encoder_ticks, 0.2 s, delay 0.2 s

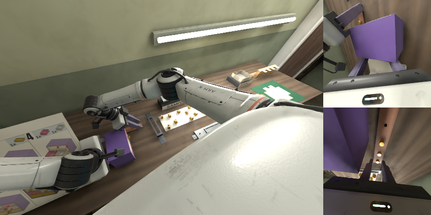R joints 77 1 -102 62 -106 104 163, 476 -111 27, -8 -52 -85, 99 -16 0, 32. L joints 102 17 -131 127 -138 65 30, 416 70 56, 51 -7 -85, -85 12 -52, 70. Torso joints 387. Base. Camera 135 -42 552, 54 -36 -76, -55 -84 0
2919,2056,892,2751,843,3227,3898,32,3209,2243,554,3490,472,2787,2390,70,387,0,0,2048

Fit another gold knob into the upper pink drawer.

2920,2057,893,2751,843,3228,3899,0,3209,2243,554,3490,472,2787,2390,70,387,0,0,2048
